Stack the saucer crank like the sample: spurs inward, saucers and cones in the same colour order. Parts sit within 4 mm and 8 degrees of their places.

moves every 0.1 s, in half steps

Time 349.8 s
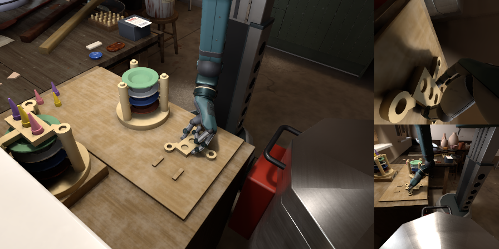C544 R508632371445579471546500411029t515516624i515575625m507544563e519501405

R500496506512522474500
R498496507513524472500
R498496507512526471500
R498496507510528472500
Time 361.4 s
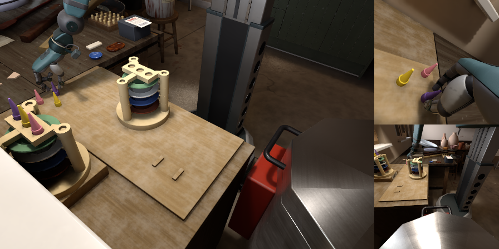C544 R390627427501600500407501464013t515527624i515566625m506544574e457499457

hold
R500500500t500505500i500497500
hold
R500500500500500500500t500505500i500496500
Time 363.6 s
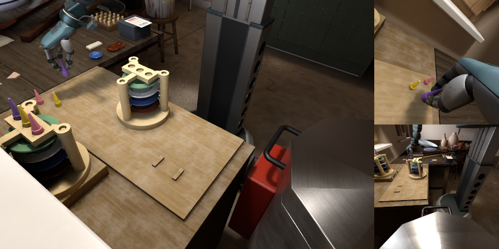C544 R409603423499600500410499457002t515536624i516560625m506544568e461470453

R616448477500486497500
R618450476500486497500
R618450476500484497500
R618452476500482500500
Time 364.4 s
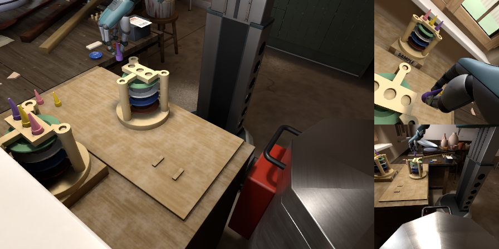C544 R456582415499600500424500435002t515536624i516560625m506544568e481443443

R565504486500488497500
R533512489499492499500
R513506494
hold
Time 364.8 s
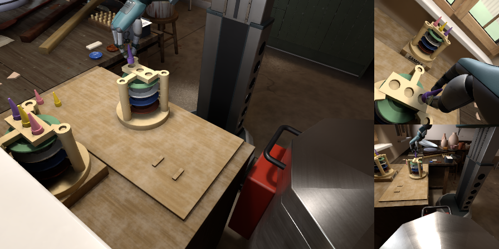C544 R462584414500600500427500432002t515536624i516560625m506544568e484443439

R501500499
hold
hold
R500510500499502499500
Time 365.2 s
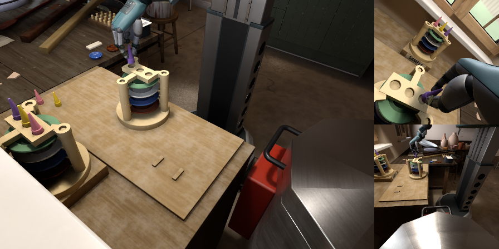C544 R462584414500600500427500432002t515536624i516560625m506544568e484443439

R500520500
R500522500499502499500
R500516500
R500508500
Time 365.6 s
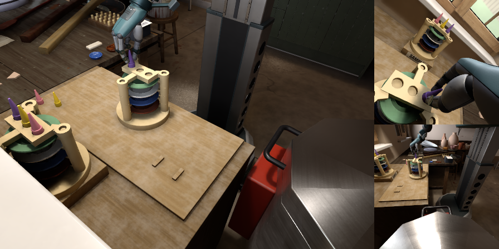C544 R463588414501600499426500433002t515536624i516560625m506544568e482447437

hold
hold
Rt501503499i500496499
Rt500501500i500499500
Rt500499500i500501500
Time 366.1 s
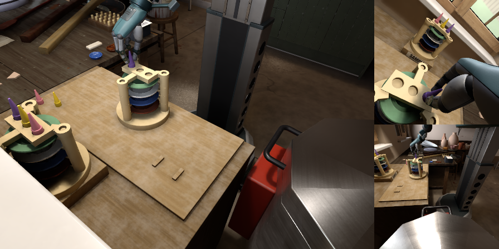C544 R463588414501600499426500433003t515535624i516560626m506544568e482447437

Rt500497500i500503500
Rt500496500i500505500
Ri500504500
Rt500497500i500502500m500500502
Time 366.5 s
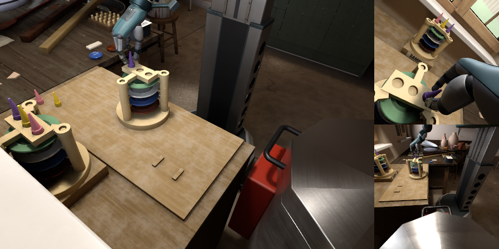C544 R462588414501600499426500433009t515531625i516565626m506544569e482447437

Rt500498500i499500500m500499503
R501496501m500499504
R501474501t500499500m500499503
R496450501m500500502
R480426502500504500500m500500502
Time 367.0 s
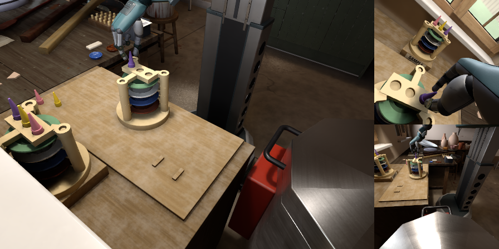C544 R462583414500600499426500433009t515530624i515565626m506543572e485442440

R457420503500508500500t500497500i500502500
R427460505500512500500
R402510507500516500500t500498500
R389542507500518500500
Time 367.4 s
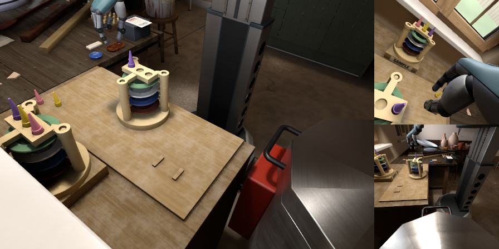C544 R449575414500600499420500439013t515527624i515566626m506543574e484436447

R388550509500516500500
R392550510501514501500
R392550510501512501500
R389550510501512501500
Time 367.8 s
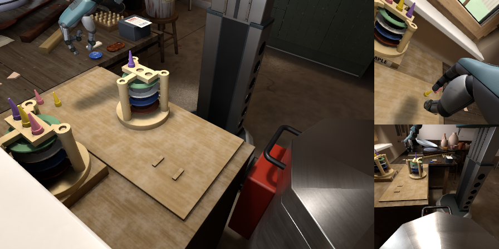C544 R426585416501600500414501448013t515527624i515567626m506543574e473449449

R389552510500512500500
R392552510499512501500
R396556509500510503500
R419574508500506503500
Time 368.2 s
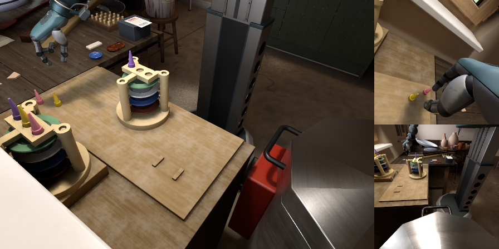C544 R403596417501600500410501456013t515527624i515567626m506543574e463465451

R444592506500504503500
R471590504
R491570502
R500538500
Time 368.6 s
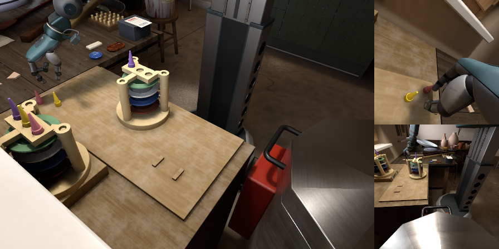C544 R395613418500600500409500457013t515527624i515567626m506543574e459484452

R501514501500500500500
hold
R500500500
R500504497
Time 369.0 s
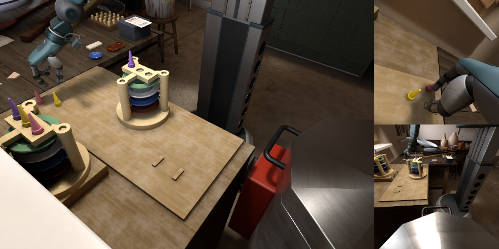C544 R395615418500600500409501458013t515527624i515567626m506543574e459486452

R504524480500496500500
R508546466500494500500
R507558472
R504556486499498501500
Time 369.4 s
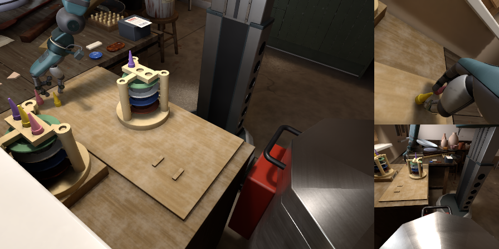C544 R396623413501600501411501455013t515527624i515567626m506543574e460494449

R502534496
R501512499
hold
Rt500506500i500494500
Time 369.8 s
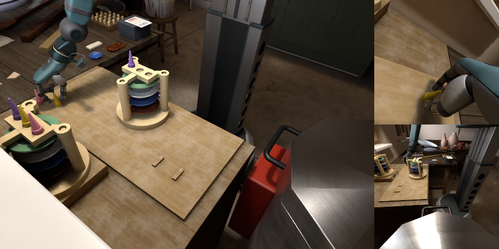C544 R397628413500600500411500455013t515527624i515567626m506543574e461499449

hold
Ri500493500
Rt500505500i501493500
Rt500504500i501493500
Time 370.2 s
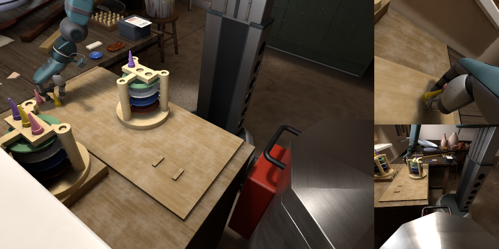C544 R397628413500600500411500455004t515533625i515560626m506543574e461499449

Rt500501500i500497500
Rt501504499i501495498m500500499
Rt501504498m500500497
Rt501507498i501493498
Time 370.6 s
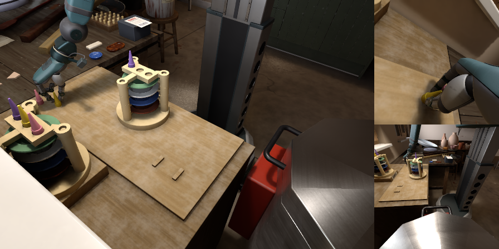C544 R397628413500600500411500455003t515533625i516558626m506543573e461499449

Rm500500497
hold
Rm500500498
hold
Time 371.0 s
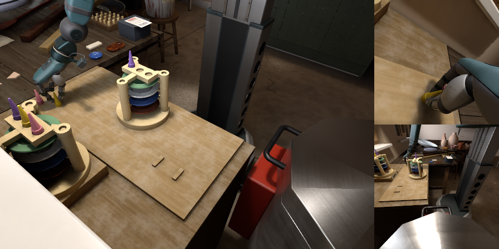C544 R397628413500600500411500455002t515533625i516558626m506543570e461499449

R500496500
R506476500
R516452500500498500500
R543432497501496499500
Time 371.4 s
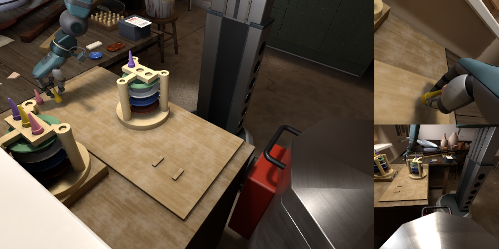C544 R399621413500600500411500454002t515533625i516558626m506543569e460493449

R570422494501492499500
R587420493500490500500
R593422493500490500500
R594424492500490497500
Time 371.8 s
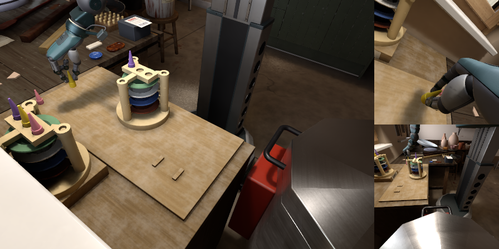C544 R414606412499600500414499449002t515533625i516558626m506543569e465471445

R594424492500490497500
R594424492501488499500
R595424493501486499500
R594424492501486499500
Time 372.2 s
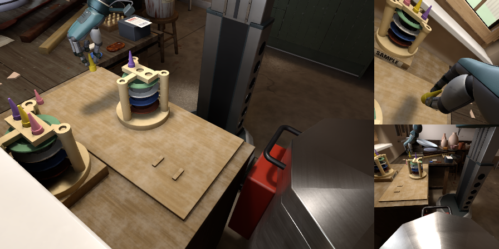C544 R434590411499600500419500442002t515533625i516558626m506543569e474452443

R596424490499486499500
R596424490499486499500
R596426490501484499500
R597430492501482499500
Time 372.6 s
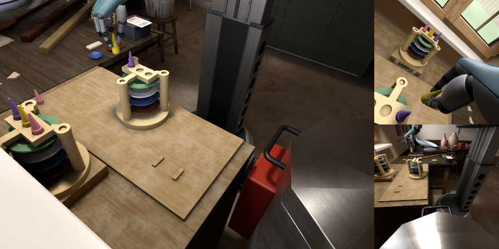C544 R453574409499600500426500433002t515533625i516558626m506543569e487435444

R594448492501482499500
R573508492500486497500
R544568493500492497500
R517588493
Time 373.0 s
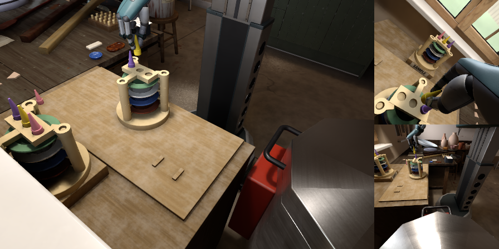C544 R468577408500600501433501426002t515533625i516558626m506543569e493434440

R506572495
R504538499
hold
R500500500
